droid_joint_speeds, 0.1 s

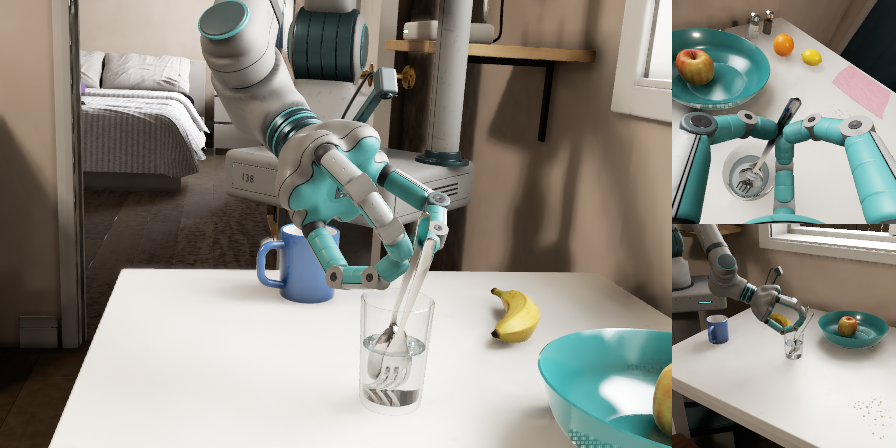R joints -26 4 48 83 99 43 -27, 496 456 154, 24 87 -44, 92 -35 -19, 5, tips 0 -18 162, 9 5 161, -7 5 161. Camera 1049 768 337, -79 -56 -23, -59 81 6

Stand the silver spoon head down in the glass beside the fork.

[0.00, 0.03, 0.01, -0.03, 0.02, 0.00, -0.03, 1.00, 0.000, -0.010, 0.003, 0.009, 0.004, 0.007, -0.030, 0.014, 0.010]
